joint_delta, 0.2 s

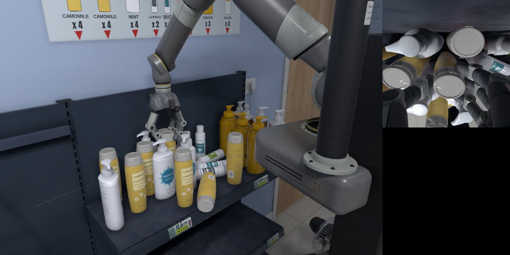R joints -42 40 -21 96 3 54 79, 577 262 224, 1 0 -100, 19 -98 0, 51, tips 0 -33 175, 30 24 176, 0 42 178, -30 24 176. Torso joints 891. Base. Camera -368 568 601, 86 -38 -33, -41 -91 -3

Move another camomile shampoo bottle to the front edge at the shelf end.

R500500500498498505499485t500526492i500494498m500470494r500494498 B500500500
